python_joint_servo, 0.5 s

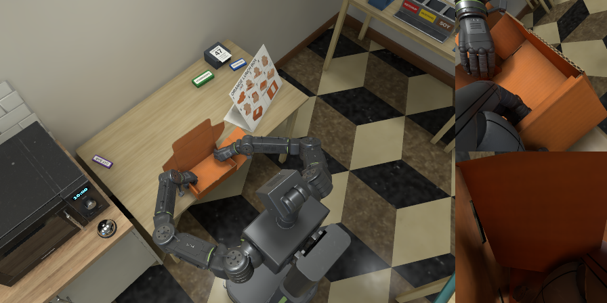R joints 37 45 -57 90 71 -28 -77, 580 -166 803, 69 -2 -72, 3 100 0, 0, tips 19 34 101, 18 43 105, 4 39 104, -11 39 102, -24 40 91. L joints 69 25 -87 68 104 -59 -61, 546 53 823, 1 7 -100, 8 99 7, 21, tips 13 -25 103, 17 -58 105, 3 -58 105, -11 -62 102, -23 -57 92. Torso joints 719. Base. Camera -106 399 2437, 36 -33 -87, -70 -71 -2
right.servo_j([0.640, 0.791, -0.997, 1.574, 1.235, -0.485, -1.344])
right.gripper.move(0.000)
right.move_thumb(0.019, 0.034, 0.101)
right.move_index(0.018, 0.043, 0.105)
right.move_middle(0.004, 0.039, 0.104)
right.move_ring(-0.011, 0.039, 0.102)
right.move_little(-0.024, 0.040, 0.091)
left.servo_j([1.208, 0.431, -1.521, 1.184, 1.807, -1.022, -1.071])
left.gripper.move(0.021)
left.move_thumb(0.013, -0.025, 0.103)
left.move_index(0.017, -0.058, 0.105)
left.move_middle(0.003, -0.058, 0.105)
left.move_ring(-0.011, -0.062, 0.102)
left.move_little(-0.023, -0.057, 0.092)
torso.move(0.719)
base.move(0.000, 0.000, 0.000)

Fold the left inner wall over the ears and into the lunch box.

right.servo_j([0.618, 0.788, -1.003, 1.558, 1.260, -0.430, -1.407])
right.move_thumb(0.019, 0.063, 0.082)
right.move_index(0.015, 0.021, 0.092)
right.move_middle(0.004, 0.030, 0.098)
right.move_ring(-0.011, 0.038, 0.102)
right.move_little(-0.023, 0.040, 0.091)
left.servo_j([1.113, 0.477, -1.403, 1.129, 2.005, -1.017, -1.312])
left.gripper.move(0.003)
left.move_thumb(0.014, -0.042, 0.098)
left.move_index(0.017, -0.047, 0.102)
left.move_middle(0.004, -0.049, 0.102)
left.move_ring(-0.011, -0.057, 0.102)
left.move_little(-0.023, -0.055, 0.092)
